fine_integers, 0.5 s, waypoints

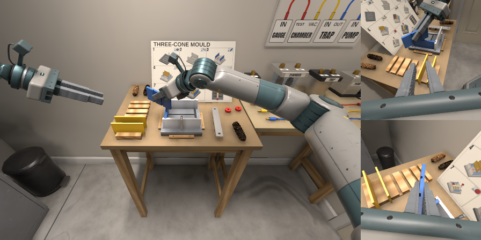R 696 100 118, 49 64 -60, 79 -61 0, 9. L 589 281 176, 35 -75 -57, -91 -42 0, 25. Base. Head 0 40. Camera 140 2 459, 76 0 -65, 0 -100 0
69646,10045,11786,-22410,-11075,-11312,863,58928,28059,17590,20333,-12963,10690,2456,0,0,0,14,6994

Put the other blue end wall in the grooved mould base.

68460,-2395,12140,-26907,-3271,-13606,30,58937,28067,17578,20338,-12961,10689,2456,6,22,0,-5,7004
